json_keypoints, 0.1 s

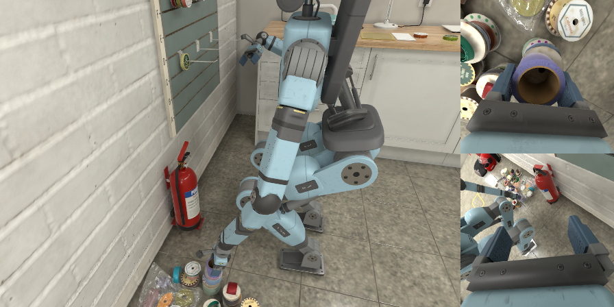R 375 -461 862, 33 75 -58, 76 -57 -30, 94. L 331 394 171, 30 11 -95, 36 -93 0, 67. Camera 36 1166 1340, 22 -80 -55, -97 -26 -1
{"right": {"points": [335.8, -551.0, 931.8, 332.1, -428.8, 879.8, 418.8, -494.1, 845.0]}, "left": {"points": [294.8, 380.1, 284.9, 346.5, 353.1, 171.4, 315.5, 434.3, 171.3]}}

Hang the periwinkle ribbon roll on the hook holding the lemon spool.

{"right": {"points": [335.8, -551.0, 931.7, 332.0, -428.8, 879.7, 418.8, -494.1, 844.9]}, "left": {"points": [294.8, 380.0, 294.9, 346.0, 354.5, 181.4, 316.0, 433.0, 181.3]}}
